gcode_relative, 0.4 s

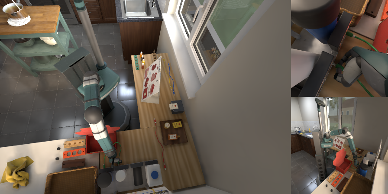R 556 -299 796, 68 20 -71, -55 -50 -67, 1, tips 16 35 106, 19 57 107, 6 45 63. Base. Camera 661 -209 2037, -23 38 -89, 78 62 6

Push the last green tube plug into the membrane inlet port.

G91 G1 X0.0 Y0.0 Z0.0 A0.0 B0.0 C0.0 S0.0
